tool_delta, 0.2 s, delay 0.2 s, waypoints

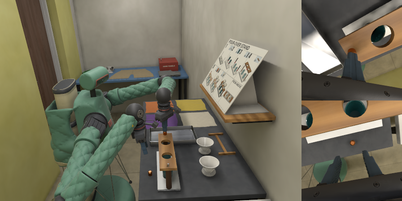R -62 638 930, 18 98 0, 0 0 -100, 47. L 47 629 1100, 0 100 0, -66 0 -75, 0. Base. Camera 1626, -2 38 93, 100 6 0

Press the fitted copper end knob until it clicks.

R500501501 L500501519500501501500 B500500500
